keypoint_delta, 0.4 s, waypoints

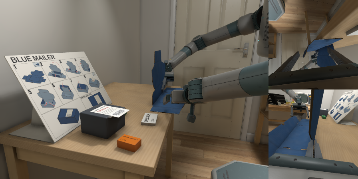R 169 269 1100, -26 42 -87, -95 7 31, 3. L 207 250 790, 0 42 91, -100 0 0, 128. Base. Camera 1055, 0 24 97, 100 0 0

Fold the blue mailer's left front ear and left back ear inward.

R501504500495500501504499498 L471511537501500501501500500 B500500500
